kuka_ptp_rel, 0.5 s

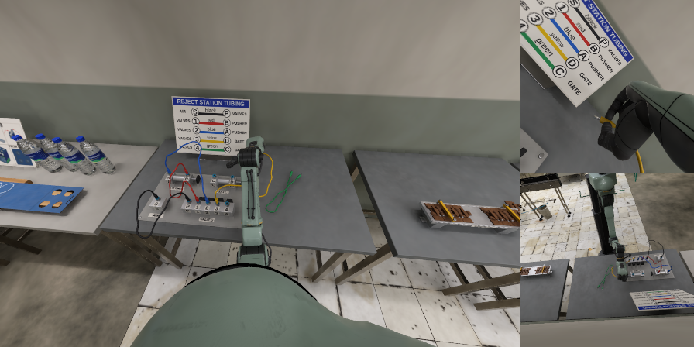R joints 12 25 108 -11 -73 -6, 739 -171 152, 30 -31 -90, 92 -17 36, 0, tips 23 43 128, 25 67 131, 8 54 76, -14 52 68. Torso joints 608. Base. Head -15 48. Camera 106 -20 737, 65 -17 -74, -26 -97 0

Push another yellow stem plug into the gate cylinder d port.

PTP_REL {A1 3.44, A2 0.34, A3 4.34, A4 23.84, A5 -6.71, A6 -29.30}
